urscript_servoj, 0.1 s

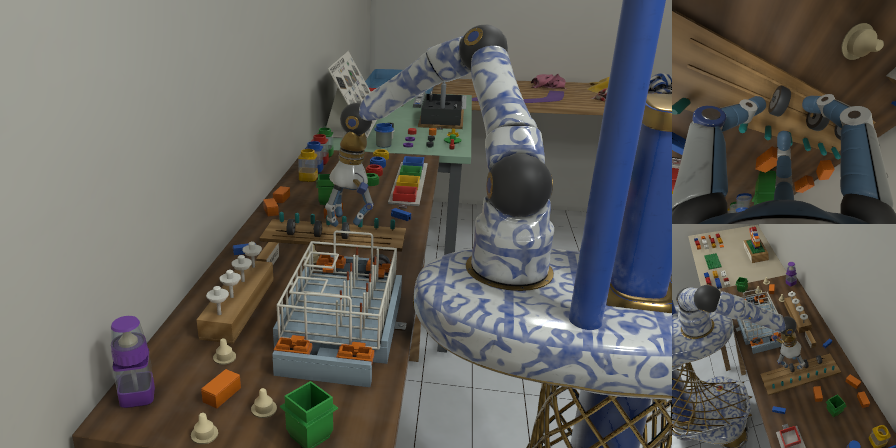R joints -102 -51 -127 102 -49 47 -6, 450 -298 66, 12 1 -99, 99 5 12, 49, tips 0 -32 146, 28 16 146, -29 16 146. Torso joints 583. Base. Camera 122 1087 686, 22 -89 -41, -97 -24 -1
servoj([-1.7838, -0.8924, -2.2107, 1.7861, -0.8592, 0.8266, -0.1063])
rq_move(167)
set_thumb([0.000, -0.032, 0.146])
set_index([0.028, 0.016, 0.146])
set_middle([-0.029, 0.016, 0.146])
set_torso([0.583])
set_base([0.000, 0.000, 0.0000])

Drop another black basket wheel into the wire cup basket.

servoj([-1.8019, -0.9215, -2.2378, 1.7805, -0.8849, 0.8092, -0.0929])
rq_move(180)
set_thumb([0.000, -0.028, 0.146])
set_index([0.024, 0.014, 0.146])
set_middle([-0.025, 0.014, 0.146])
